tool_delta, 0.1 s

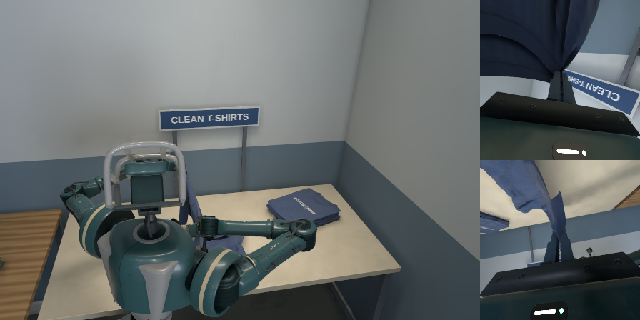R -124 890 1128, -24 63 73, -95 0 -31, 5. L -244 814 1526, 65 33 69, -73 0 69, 2. Base. Camera 2045, 2 46 89, 100 -3 0

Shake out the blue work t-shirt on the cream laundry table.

R503503501500501500499 L503501498500501500498 B500500500
